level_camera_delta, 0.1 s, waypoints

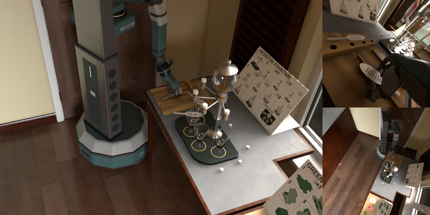R 127 1405 1651, 8 100 6, 61 0 -79, 27, tips 16 18 106, 17 75 108, 6 44 74. Base. Camera 1415, 2 67 74, 100 -4 0

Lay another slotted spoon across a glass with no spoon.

R500500500500500500489t501512500i501488500m500500500
